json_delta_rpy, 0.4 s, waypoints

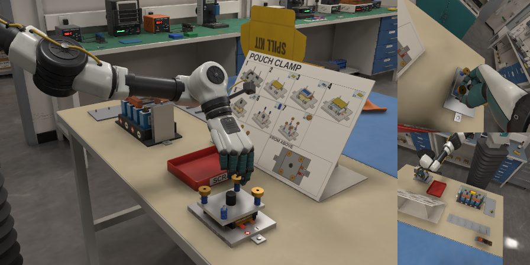R 209 -808 74, 0 0 -100, -59 -81 0, 10, tips 10 30 124, 18 64 126, 7 45 69, -10 41 63, -22 40 56. Base. Camera -525 -1067 514, 83 40 -40, 43 -90 -1

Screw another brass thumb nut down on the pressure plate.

{"arm": {"position": {"x": -0.1, "y": 0.2, "z": 0.4}, "rotation": {"roll": 0.0, "pitch": 0.0, "yaw": -0.1}, "grip": 0.18, "thumb": {"thumb_x": 4.1, "thumb_y": -5.1, "thumb_z": 0.0}, "index": {"index_x": -2.1, "index_y": 5.5, "index_z": 0.0}, "middle": {"middle_x": 0.0, "middle_y": 0.0, "middle_z": -0.8}, "ring": {"ring_x": 0.0, "ring_y": 0.0, "ring_z": 0.2}, "little": {"little_x": 0.3, "little_y": 0.0, "little_z": -0.5}}}
